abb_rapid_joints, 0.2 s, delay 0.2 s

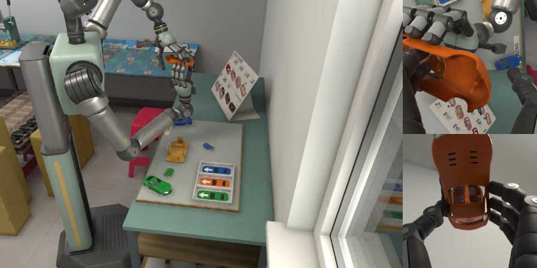R joints 17 -2 -40 90 39 75 44, 480 -28 438, -4 -3 100, -70 -71 -5, 52, tips 0 -38 144, 23 31 146, 0 32 146, -23 32 146. L joints 145 30 -106 123 -57 28 152, 443 22 423, 28 -27 -92, -70 60 -38, 104, tips 0 62 145, 23 -60 148, 0 -60 147, -23 -102 129. Torso joints 772. Base. Camera 223 -1397 995, 20 81 -55, 97 -23 2
T_ROB_R: MoveAbsJ [17.3,-2.2,-39.5,89.7,38.6,75.2,44.0], vmax, fine, tool0;
T_ROB_R: g_MoveTo 52.4;
T_ROB_R: Set_thumb [0.0,-37.7,144.4];
T_ROB_R: Set_index [23.0,30.8,146.3];
T_ROB_R: Set_middle [0.0,32.4,146.4];
T_ROB_R: Set_ring [-23.0,31.8,146.3];
T_ROB_L: MoveAbsJ [145.2,29.7,-106.0,122.9,-57.3,27.9,152.5], vmax, fine, tool0;
T_ROB_L: g_MoveTo 103.9;
T_ROB_L: Set_thumb [0.0,61.6,145.0];
T_ROB_L: Set_index [23.0,-59.7,147.5];
T_ROB_L: Set_middle [0.0,-60.0,146.9];
T_ROB_L: Set_ring [-23.0,-102.0,129.4];
Set_torso [772.3];
Set_base [0.0,0.0,0.0];

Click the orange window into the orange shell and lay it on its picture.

T_ROB_R: MoveAbsJ [17.5,-2.0,-39.7,90.1,38.6,74.6,43.8], vmax, fine, tool0;
T_ROB_R: g_MoveTo 37.9;
T_ROB_R: Set_thumb [0.0,-3.3,132.9];
T_ROB_R: Set_index [23.0,12.1,141.5];
T_ROB_R: Set_middle [0.0,11.6,141.5];
T_ROB_R: Set_ring [-23.0,12.1,141.5];
T_ROB_L: MoveAbsJ [147.6,29.1,-106.8,118.2,-58.2,34.3,145.3], vmax, fine, tool0;
T_ROB_L: g_MoveTo 100.1;
T_ROB_L: Set_thumb [0.0,62.2,145.0];
T_ROB_L: Set_index [23.0,-58.9,146.9];
T_ROB_L: Set_middle [0.0,-57.5,147.4];
T_ROB_L: Set_ring [-23.0,-101.5,130.0];
